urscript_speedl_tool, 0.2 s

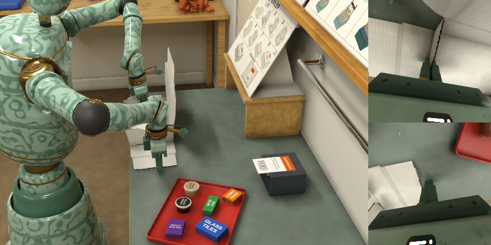R -105 911 1308, 1 100 1, 14 1 -99, 0. L -168 908 1708, 22 98 3, 13 0 -99, 3. Base. Camera 933, -1 50 87, 100 3 0

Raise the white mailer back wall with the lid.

speedl(in_tool([-0.003, -0.024, 0.044, 0.00, 0.00, 0.00]), a=5) # right
rq_move(255) # right
speedl(in_tool([0.000, 0.003, 0.001, 0.00, 0.00, 0.00]), a=5) # left
rq_move(255) # left
set_base([0.000, 0.000, 0.00])
